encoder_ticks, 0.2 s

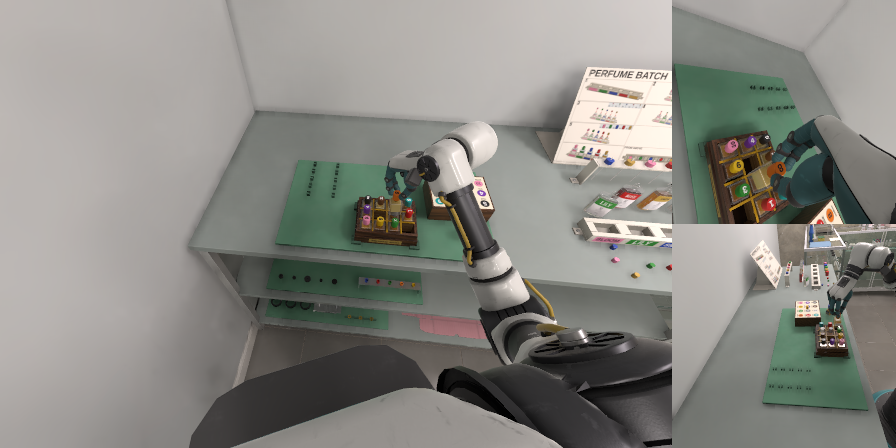R joints 14 30 119 39 -91 -2, 470 -299 176, 1 -1 -100, 94 35 1, 10, tips 15 34 124, 24 60 126, 6 58 125, -10 43 56, -22 42 51. Torso joints 439. Base. Camera 63 -25 673, 58 -16 -80, -28 -96 0
2211,2388,3406,2490,1010,2022,10,15,34,124,24,60,126,6,58,125,-10,43,56,-22,42,51,439,0,0,2048

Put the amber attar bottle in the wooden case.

2089,2554,3434,2593,1167,2084,0,16,45,121,22,51,123,6,55,123,-10,43,56,-22,42,51,439,0,0,2048
